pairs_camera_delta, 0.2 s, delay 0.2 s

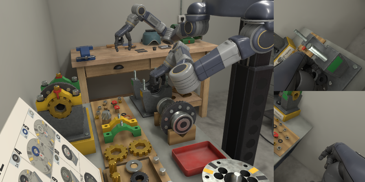R -80 -248 1256, 5 92 38, -93 18 -33, 38, tips 15 10 124, 15 83 125, 6 44 74, -10 40 66, -21 39 60. L 108 -16 1147, 3 92 39, 100 -3 0, 15, tips 15 -25 125, 15 -66 126, 7 -44 68, -10 -41 61, -22 -40 55. Base. Camera 505, -5 -92 -39

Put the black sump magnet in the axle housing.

R: position x=+0 y=+0 z=+0 grip=+1 thumb thumb_x=+0 thumb_y=+0 thumb_z=+0 index index_x=+0 index_y=+0 index_z=+0 middle middle_x=+0 middle_y=+0 middle_z=+0 little little_x=+0 little_y=+0 little_z=+0 | L: position x=+5 y=+22 z=+10 rotation rx=-0.2 ry=-3.6 rz=-1.6 grip=-15 thumb thumb_x=+0 thumb_y=-6 thumb_z=-1 index index_x=+1 index_y=+5 index_z=-1 middle middle_x=+0 middle_y=+0 middle_z=+0 ring ring_x=+0 ring_y=+0 ring_z=+0 little little_x=+0 little_y=+0 little_z=+1 | base forward=+0 left=+0 turn_left=+0.0
